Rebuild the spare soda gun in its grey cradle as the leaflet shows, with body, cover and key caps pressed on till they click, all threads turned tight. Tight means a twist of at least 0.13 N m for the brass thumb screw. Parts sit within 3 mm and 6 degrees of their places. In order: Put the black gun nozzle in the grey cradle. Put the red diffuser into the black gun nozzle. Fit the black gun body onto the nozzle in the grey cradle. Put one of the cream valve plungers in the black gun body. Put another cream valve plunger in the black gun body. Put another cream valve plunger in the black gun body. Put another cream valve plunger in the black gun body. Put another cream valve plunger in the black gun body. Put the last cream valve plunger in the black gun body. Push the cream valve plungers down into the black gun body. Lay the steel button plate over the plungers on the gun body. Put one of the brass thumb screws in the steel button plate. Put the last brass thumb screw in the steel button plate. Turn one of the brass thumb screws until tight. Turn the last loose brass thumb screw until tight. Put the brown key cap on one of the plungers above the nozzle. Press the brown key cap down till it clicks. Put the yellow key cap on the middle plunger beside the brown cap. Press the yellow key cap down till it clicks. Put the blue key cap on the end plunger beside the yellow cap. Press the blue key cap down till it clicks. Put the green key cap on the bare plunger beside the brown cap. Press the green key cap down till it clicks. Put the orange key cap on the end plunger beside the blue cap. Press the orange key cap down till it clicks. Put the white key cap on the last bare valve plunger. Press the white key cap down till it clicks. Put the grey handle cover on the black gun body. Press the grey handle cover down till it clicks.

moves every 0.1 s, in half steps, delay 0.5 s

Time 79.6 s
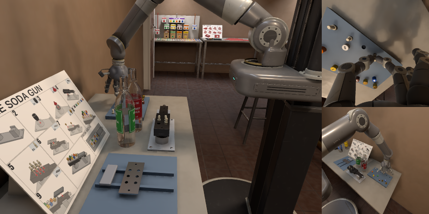C523 R444597519496600507446492584001t500485675i530606670m500510677r470606671e513462482

R586486481500446500500r500496501
R580488481498436499500
R572490481499432498500
R567490483499432498500
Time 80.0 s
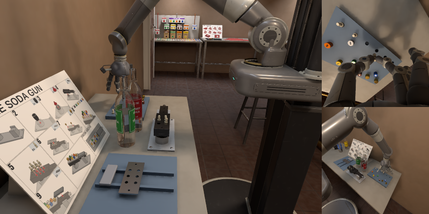C523 R448591518495600507443492582001t500485675i530598675m500510677r470599675e517457481

R563488482499432498500
R563486482498432499500
R564486480500432500500
R563486476501432498500
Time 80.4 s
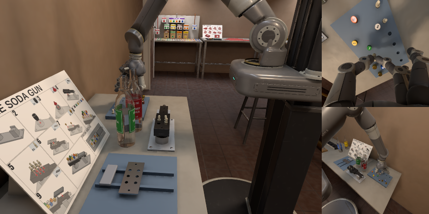C523 R466588514492600504416491554001t500485675i530595676m500510677r470594676e529444485

R559484473499432498500
R558484471499432498500
R557482468499432498500
R552482463499432498500
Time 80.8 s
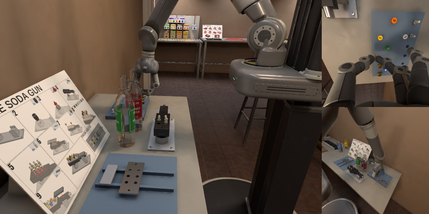C523 R480586509492600500400492503001t500485675i530595676m500510677r470594676e541437491

R546482455498432499500
R541482451498432499500
R532484445501432498500
R525486439501432498500e519490493
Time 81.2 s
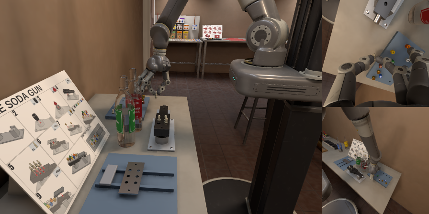C523 R493582504493600497410492458001t500485675i530595676m500510677r470594676e553431494

R516486436499432498500e512494495
R510490434499432498500
R502494432498432499500
R499496429498432499500
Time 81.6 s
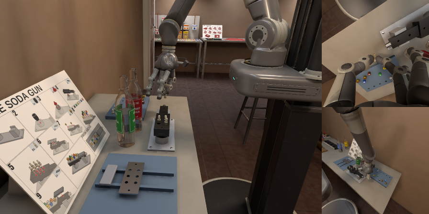C523 R505578494496600493450492414001t500485675i530595676m500510677r470594676e562426492

R494498426500432500500
R487500420500434500500
R481504412498446499500
R481508412498462499500
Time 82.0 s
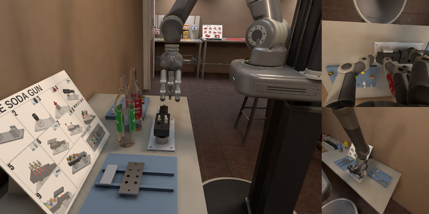C523 R509575479501600493501493400001t500485675i530595676m500510677r470594676e564425490

R481512426500478500500
R484512446500492500500
R491510466
R496508484
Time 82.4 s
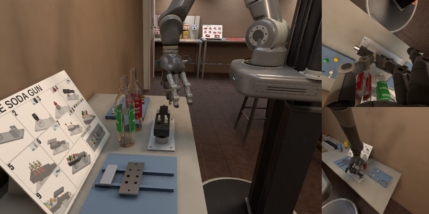C523 R508574463505600495552493415001t500485675i530595676m500510677r470594676e559426488

R499504496
hold
hold
hold
